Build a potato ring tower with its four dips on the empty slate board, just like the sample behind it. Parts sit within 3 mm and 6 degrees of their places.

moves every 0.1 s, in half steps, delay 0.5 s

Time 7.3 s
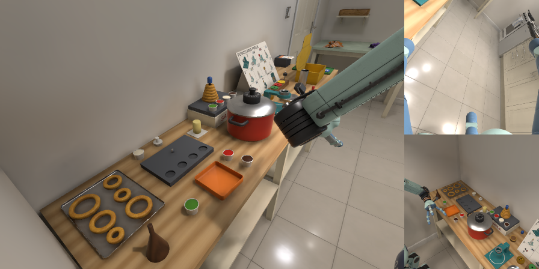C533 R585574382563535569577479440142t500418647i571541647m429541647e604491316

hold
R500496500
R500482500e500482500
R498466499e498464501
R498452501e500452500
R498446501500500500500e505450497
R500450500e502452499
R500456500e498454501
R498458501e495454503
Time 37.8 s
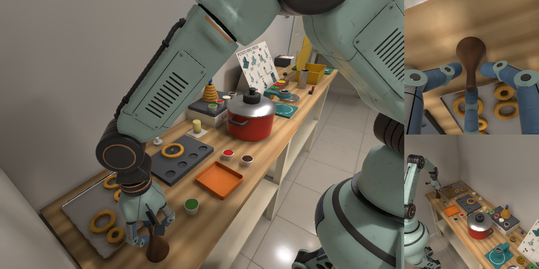C533 R465611321500600500400500492028t500478647i519511646m481511646e531491329

Rt500504500i496497500m504498500
Rt500504500i496497500m504498500
Rt500499500i495497500m502499500
Rt500503499i496498498m504498498
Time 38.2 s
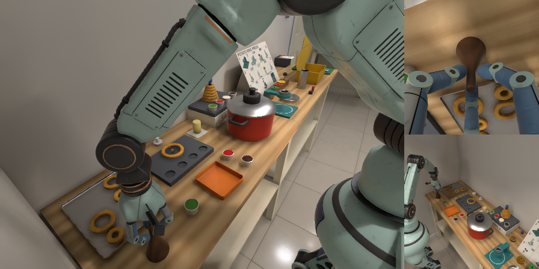C533 R465611321500600500400500492015t500486646i514508647m486508646e531491329

Rt500506496i493496495m508495495
Rt500506497m507496496
Ri494497496m506496496
hold
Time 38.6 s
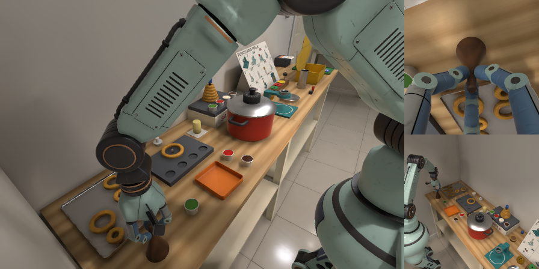C533 R465611321500600500400500492009t500488647i511506647m489507647e531491329

hold
R501482504
R501464513500502500500t500505498
R499462533500506500500
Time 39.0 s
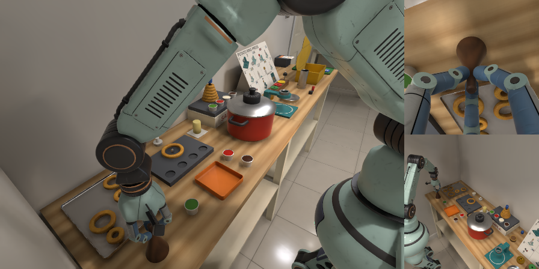C533 R465611321500600500400500492008t500488646i510505646m489506646e531491329

R499470556500512500500t500506497i493496496m507495496
R499480579500516500500t500507497i492495496m508494496
R499486593500520500500i492495495m508494495
R498490597500524500500
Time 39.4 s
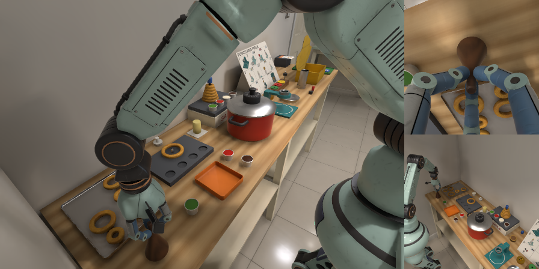C533 R465608322500600500400500493008t500488646i510506646m489506646e531490330

R499492601500528500500
R499494603500530500500
R499494603501530498500
R499492601502530499500
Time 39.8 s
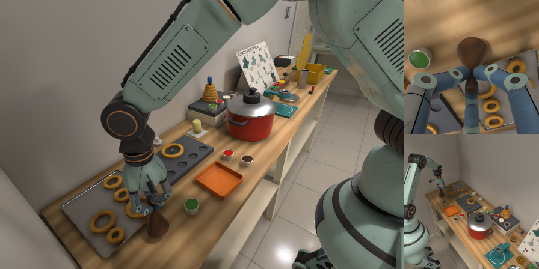C533 R465602338500600500400500504007t500489646i510505646m489506646e535487337

R499492601502532501500
R499494601500532500500
R499494603500530500500
R499492603502530501500
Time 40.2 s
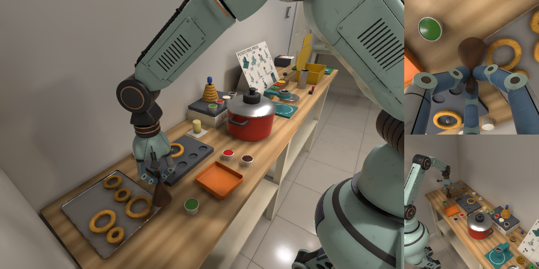C533 R464601358500600499403500523007t500488646i510505646m489506646e535488345

R499492601502528501500
R498492599502526501500
R498494599500524500500
R498498589500518500500
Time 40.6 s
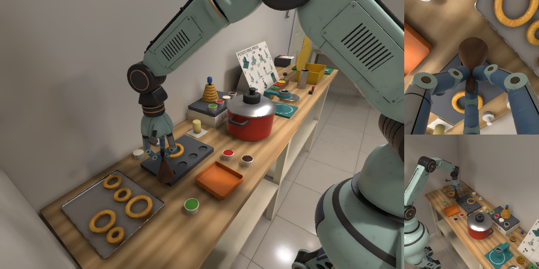C533 R464599383500600499412501548007t500488646i510505646m489506646e535492358

R501502573502514501500
R501508550502508501500
R499514533
R499510518
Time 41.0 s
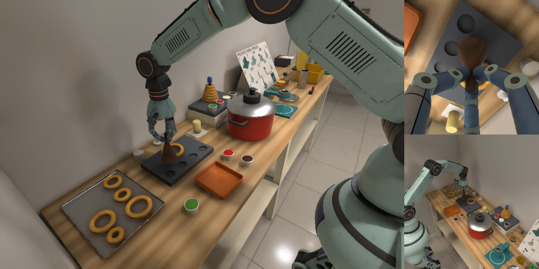C533 R464598404500600499423500564007t500488646i510505646m489506646e535498368

hold
hold
Rt500508496i493496496
hold
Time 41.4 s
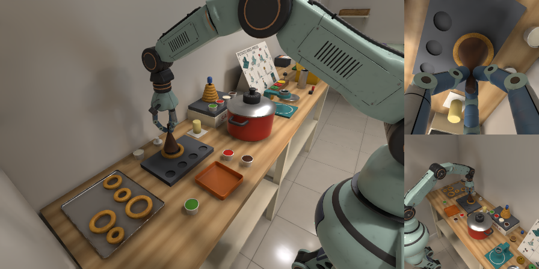C533 R464599416500600500428500569007t500488646i510505646m489506646e534503373

R502504501
R504508501
R502512501
R500514500
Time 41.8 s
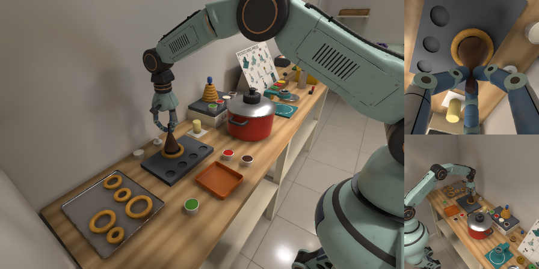C533 R464600417500600500428500569007t500488646i510505646m489506646e533505374

R500516500
R500514500
R500514500
R500514500
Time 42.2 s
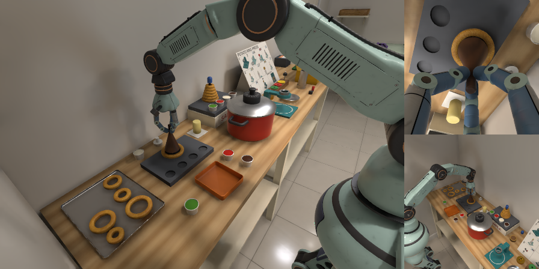C533 R465601417500600500428500569007t500489646i510505646m489506646e533505375

R500512500
R500508500
hold
Rm507493496
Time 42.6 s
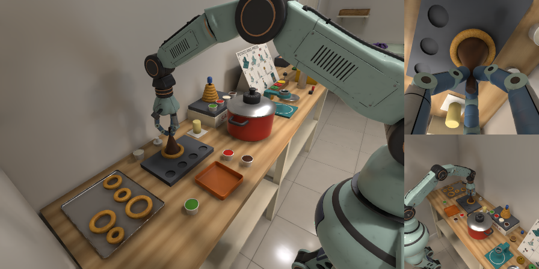C533 R465605417500600500428500569007t500489646i510505646m489506646e533507375

hold
hold
R500500500
hold
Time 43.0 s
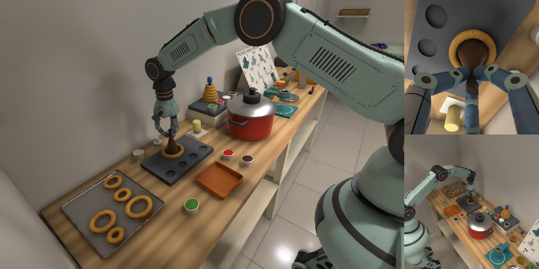C533 R464606417500600500428500569007t500489646i510505646m489506646e532507375

hold
hold
R500500500
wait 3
Rt500505498i495497498m505495497
Rt500502499i498499499m502499499
Rt500499500i501501500m499501500
Rt500497500i503502500m497502500
Rt500494500i505503500m495502500
Rt500492500i506504500m493503500
Rt500494500i504502500m496502500
Rt500497500
hold
hold
R500478500
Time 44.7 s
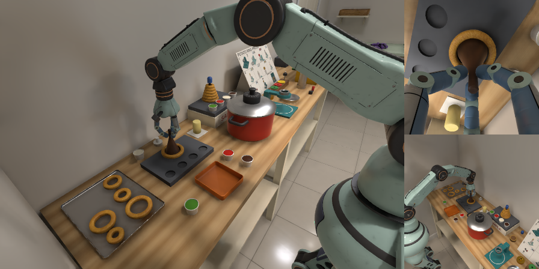C533 R464606417500600500428500569018t500483646i515509646m485509646e532507375

R501454498502502501500
R499438487507504506500
R497440474511504511500t500494500i506504500m494503500
R487452455516504517500t500482500i517510500m484509500
R480472436517504521500t500471500i526515500m474515500
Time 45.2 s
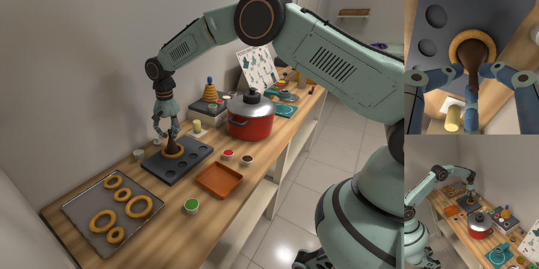C533 R464606417500600500428500569023t500480646i517509646m483510646e532507375

R476494421516504525500t500465500i532518500m469518500
R474512414514506531500
R475524416511504534500
R476530423505504535500
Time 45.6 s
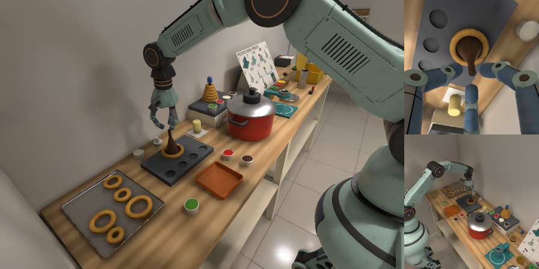C533 R463592412492599508430488571036t500474646i522513646m478513646e538495368

R478532430499504535500
R479534432494502538500
R479534432488500536500
R480534436485500533500
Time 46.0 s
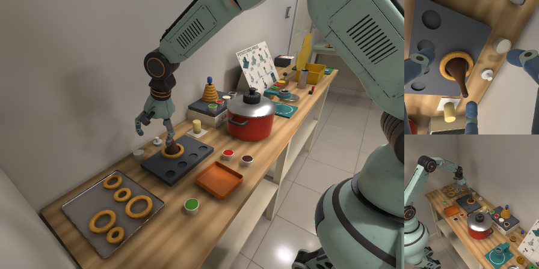C533 R457593397474595519437469571101t500441647i551529647m450529647e541486359

R480534438481500532500
R479536434477498531500
R479538434474498528500
R478538438475496524500
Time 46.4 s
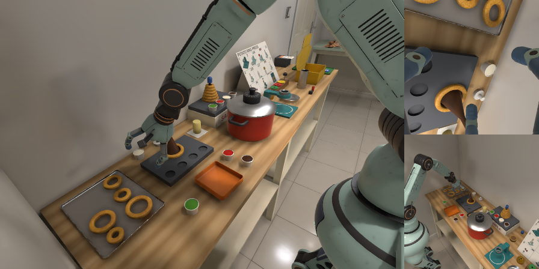C533 R452600381450585518448455573107t500439646i553531646m447531646e542484353

R479540442476496520500
R482540452479496515500
R487538465487496509500
R491534481
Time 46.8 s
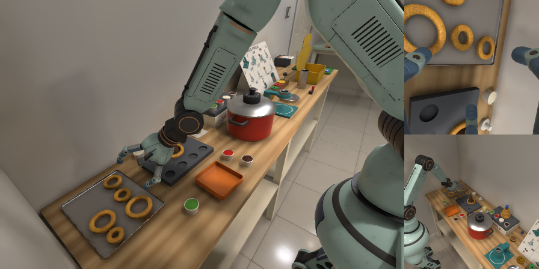C533 R447606367432573506459455579107t500439646i554531646m447531646e538487352

R496522491
hold
hold
hold
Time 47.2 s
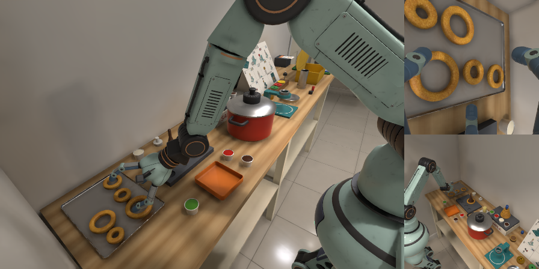C533 R442615354423563492462464585107t500439646i554531646m447531646e529497352

R500514500
R498528499
R498530499
R500522500t500509500i494497500m506497500
R500514500i489494500m511494500
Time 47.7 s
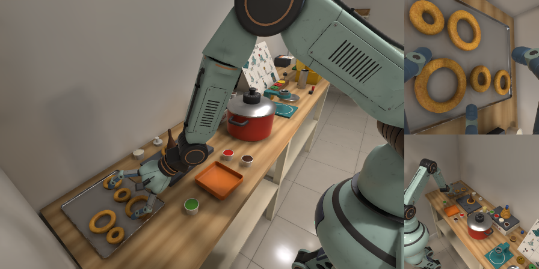C533 R442618353423563492462464585107t500439646i554531646m447531646e527499352

R500510500t500509500i489494500m511494500
R500506500t500500501i498499500m502499500
R500506500t500503500i497499500m504496500
R500506500i498499500
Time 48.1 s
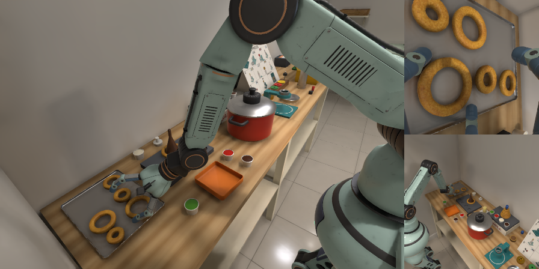C533 R441623353423563492462464585107t500439646i553531646m447531646e525503352

R500506500t500507499i495497500m505493500
Rt500508500i495497500m506492500
Rt500508500i495497500m506491500
hold
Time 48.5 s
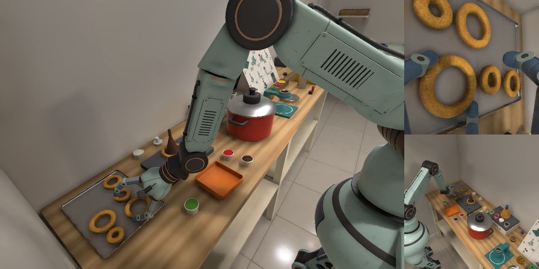C533 R441625353423563492462464585091t500445647i544526646m454528646e524505352

hold
R501480504
R503456511500502500500m504490500
R509440529500508500500
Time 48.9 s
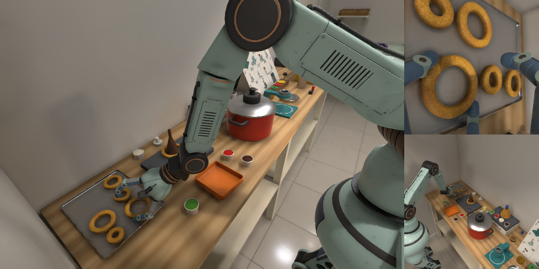C533 R442625353423563492462464585086t500447646i541524646m456529646e524505352

R517436550500514500500
R522440570500518500500
R525448582500522500500
R526454586500524500500
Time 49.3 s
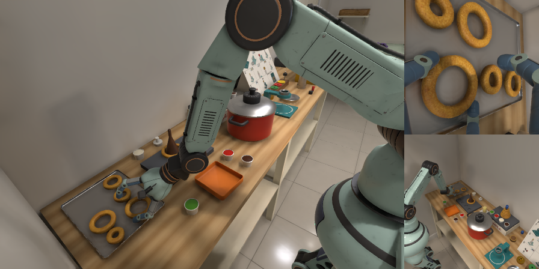C533 R442624353423563492462465585083t500448647i538522646m456528646e524504352

R526454588500526500500
R527458588500526500500
R527458590502528501500
R527456590502528501500
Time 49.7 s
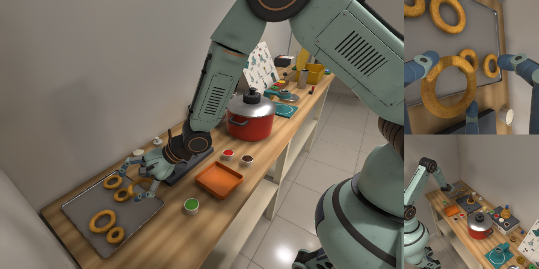C533 R445610366422563500472465589083t500448647i538522646m454527647e535491356

R526456588500526500500
R526458586500522500500
R526464586501520498500
R524472579501516498500
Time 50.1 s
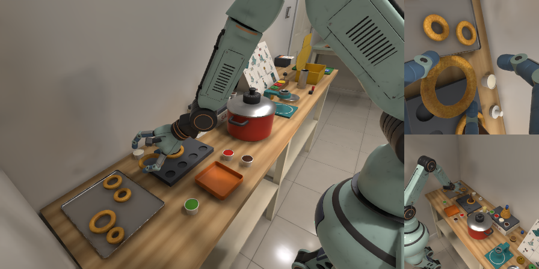C533 R451601383423563513487465593083t500448647i538522646m454527647e541486358

R519486565500512500500
R513504545
R507518527
R503514511
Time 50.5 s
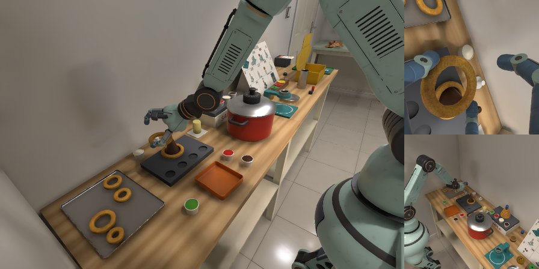C533 R457591405428563528506465593083t500448647i538522646m454527647e550481362

hold
hold
hold
R497522503
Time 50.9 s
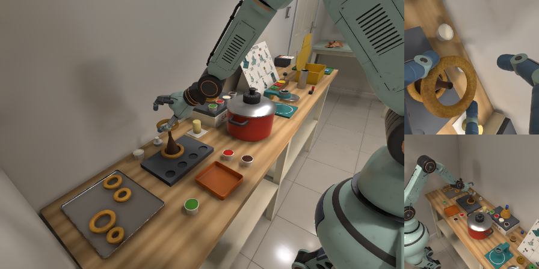C533 R461589418430563533512465593083t500448647i538522646m454527647e551482366

R495546505
R495564503
R498570501
R500568500
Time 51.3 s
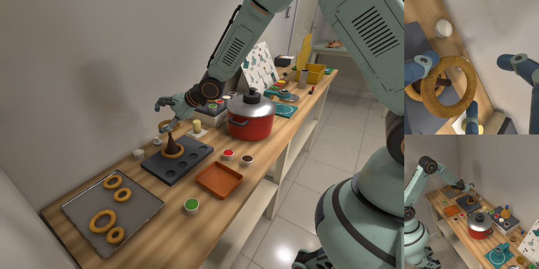C533 R461590418430563533512465593083t500448647i538522646m454527647e551482367

R500562500
R500556500
R500546500
R502532501
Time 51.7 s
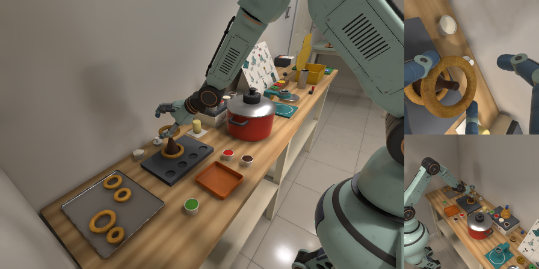C533 R461599419430563533512465593083t500448647i538522646m454527647e546488370

R502522501
R500512500
hold
R500504500
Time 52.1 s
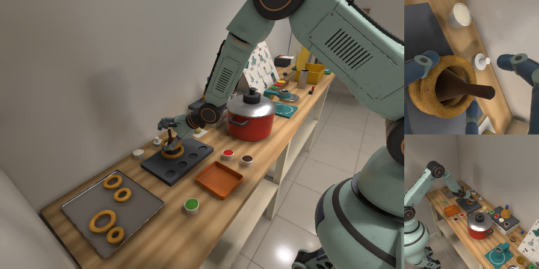C533 R460614419430563533512465593083t500448647i538522646m454527647e539498375

R500504500500500500500
hold
hold
R500500500500500500500
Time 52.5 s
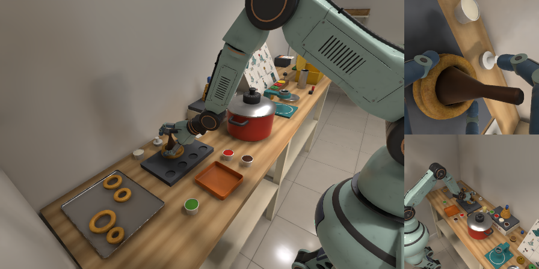C533 R461618419430563534512464593083t500448647i538522646m455528646e538500376

hold
hold
hold
R500500500
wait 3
Rm505493500
Rt500503500m502496500
Rt500499500m499500500
Rt500497500i502501500m498501500
Rt500496500i504502500m496502500
Rt500490500i515509500m490504500
Rt500491500m490503500
Rt500496500m496500500
hold
hold
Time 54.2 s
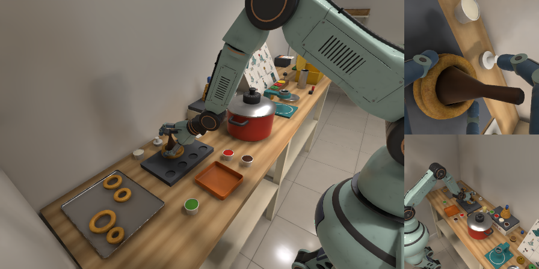C533 R461618419430563534513464592085t500446647i538522646m455529646e538500375

hold
hold
R500496500
R500476500
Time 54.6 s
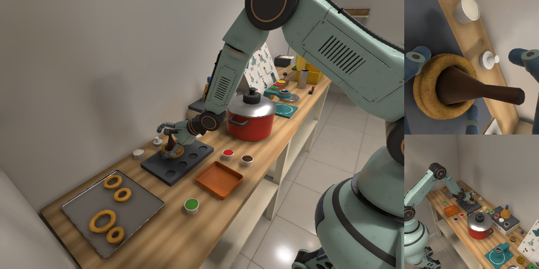C533 R461618419430563534513464592108t500437647i551530647m446532647e538500376

R500450500
R499424496500498500500
R496410491500494500500t500505500i497498500m504498500
R490410483498492499500i495497500m505497500
R485416473498490499500i497498500m503498500
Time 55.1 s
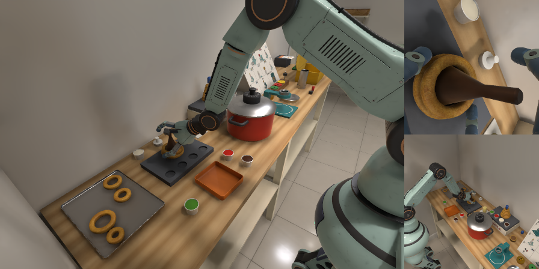C533 R461616419430563534513464592106t500438647i552531646m447531647e539499375

R476434458500490500500t500502500i496498500m503498500
R468452443500488500500i501500500m500499500
R461474429500486500500i496497500m505497500
R456492419500486500500i501500500m499500500
